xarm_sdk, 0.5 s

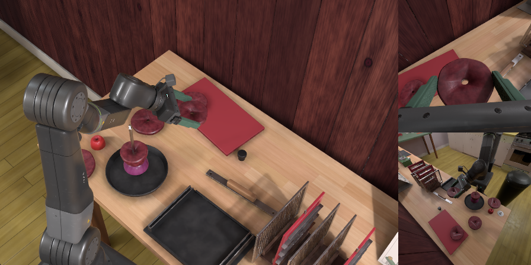R 563 -20 247, 58 -51 -64, -67 -74 -1, 91. Base. Camera -244 -587 1420, 51 34 -79, 56 -83 0
arm.set_servo_cartesian([563.4, -20.2, 247.1, -179.4, -50.4, -42.4])
arm.set_gripper_position(705)
base.move(0.0, 0.0, 0.0)

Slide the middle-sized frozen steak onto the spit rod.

arm.set_servo_cartesian([485.5, 59.2, 290.2, -179.6, -50.3, -42.4])
arm.set_gripper_position(629)
base.move(0.0, -0.1, 0.0)
